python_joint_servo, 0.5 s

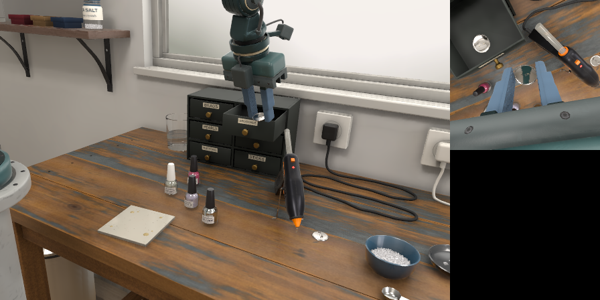R joints 31 28 111 -7 21 -15, 447 -227 191, 35 -7 -93, -20 -98 0, 28. Camera -197 -491 368, 83 44 -35, 48 -88 4
arm.servo_j([0.535, 0.487, 1.931, -0.124, 0.375, -0.269])
arm.gripper.move(0.028)

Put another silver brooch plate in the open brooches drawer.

arm.servo_j([0.391, 0.585, 1.652, -0.201, 0.548, -0.341])
arm.gripper.move(0.000)
